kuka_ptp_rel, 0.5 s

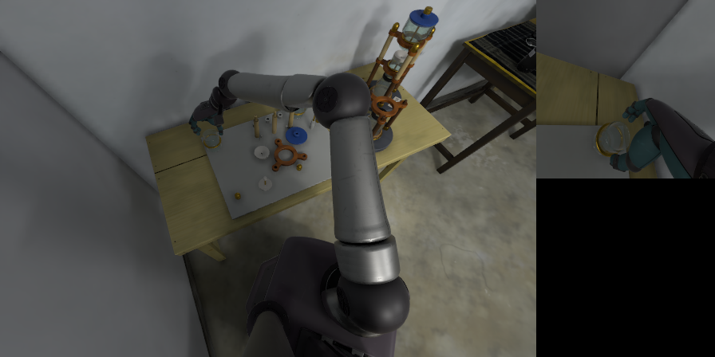R joints -31 64 38 62 -2 40 -60, 409 565 100, 0 0 -100, -26 97 0, 68, tips 14 5 124, 23 88 125, 6 88 125, -10 40 66, -21 39 59. Torso joints 604. Camera 1 179 749, 42 16 -89, 36 -93 0

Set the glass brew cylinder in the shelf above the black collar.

PTP_REL {A1 -0.07, A2 1.54, A3 -0.09, A4 0.00, A5 -0.22, A6 -1.28, A7 -0.69}
GRIP(39.1)
SET_thumb({thumb_x 0.6, thumb_y 9.0, thumb_z 0.0})
SET_index({index_x 0.0, index_y -9.7, index_z 0.0})
SET_middle({middle_x 0.0, middle_y -9.9, middle_z 0.0})
